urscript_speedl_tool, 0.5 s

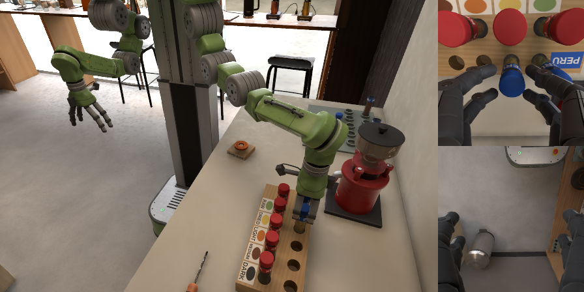R -517 533 866, 0 100 0, 94 0 -35, 126, tips 18 -74 147, 18 74 147, -18 74 147, -18 -74 147. L 213 576 460, 0 100 0, 39 0 92, 35, tips 19 25 147, 18 -26 147, -18 -25 147, -18 25 146. Base. Camera 711, -2 61 79, 100 3 0

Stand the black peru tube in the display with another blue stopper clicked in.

speedl(in_tool([0.000, 0.000, 0.000, 0.00, 0.00, 0.00]), a=5) # right
rq_move(0) # right
set_thumb([0.000, 0.000, 0.000]) # right
set_index([0.000, 0.000, 0.000]) # right
set_middle([0.000, 0.000, 0.000]) # right
set_ring([0.000, 0.000, 0.000]) # right
speedl(in_tool([0.007, 0.020, -0.054, 0.00, -0.06, 0.00]), a=5) # left
rq_move(188) # left
set_thumb([-0.001, -0.002, 0.001]) # left
set_index([0.000, 0.006, 0.000]) # left
set_middle([0.000, 0.003, 0.000]) # left
set_ring([0.000, -0.002, 0.000]) # left
set_base([0.000, 0.000, 0.000])
